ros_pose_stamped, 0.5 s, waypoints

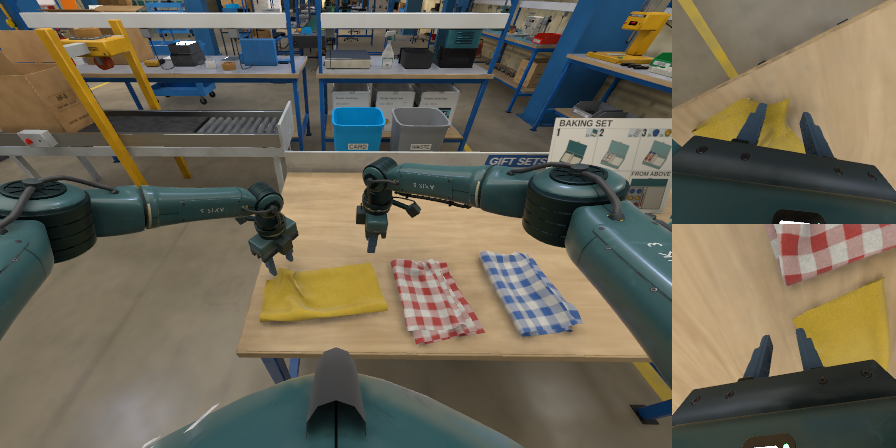R 567 -93 66, 0 1 -100, -100 5 0, 34. L 523 144 32, 0 -2 -100, 79 -61 1, 48. Base. Head 0 43. Camera 112 0 556, 73 0 -68, 0 -100 0
right_pose: {position: {x: 0.5668, y: -0.0927, z: 0.0663}, orientation: {x: -0.690, y: 0.724, z: 0.003, w: 0.003}}
right_gripper: {position: 0.0338}
left_pose: {position: {x: 0.5234, y: 0.1445, z: 0.0316}, orientation: {x: 0.898, y: 0.440, z: -0.005, w: 0.007}}
left_gripper: {position: 0.0476}
base: {forward: 0.0000, left: 0.0000, turn_left: 0.000}
head: {pan: 0.001, tilt: 0.749}

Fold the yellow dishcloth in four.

right_pose: {position: {x: 0.5669, y: -0.0927, z: 0.0662}, orientation: {x: -0.690, y: 0.724, z: 0.003, w: 0.003}}
left_pose: {position: {x: 0.5231, y: 0.1447, z: 0.0158}, orientation: {x: 0.902, y: 0.433, z: -0.005, w: 0.007}}
left_gripper: {position: 0.0506}
base: {forward: 0.0000, left: -0.0001, turn_left: 0.000}
head: {pan: 0.002, tilt: 0.749}
